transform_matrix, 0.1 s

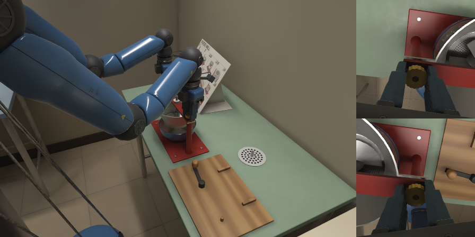R 568 -28 204, -1 1 -100, 9 -100 -1, 28. L 621 216 202, 0 1 -100, -27 -96 0, 29. Base. Camera 108 -618 721, 46 67 -58, 82 -58 -2
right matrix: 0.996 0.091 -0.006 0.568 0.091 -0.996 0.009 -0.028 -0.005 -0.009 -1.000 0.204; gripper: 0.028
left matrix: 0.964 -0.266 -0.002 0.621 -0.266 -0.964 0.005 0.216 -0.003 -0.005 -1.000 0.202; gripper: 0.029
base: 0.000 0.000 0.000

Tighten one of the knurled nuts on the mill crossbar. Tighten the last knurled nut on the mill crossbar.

right matrix: 0.973 -0.229 -0.005 0.568 -0.229 -0.973 0.006 -0.029 -0.006 -0.005 -1.000 0.203; gripper: 0.000
left matrix: 0.828 -0.561 0.000 0.619 -0.561 -0.828 0.006 0.214 -0.003 -0.005 -1.000 0.202; gripper: 0.000
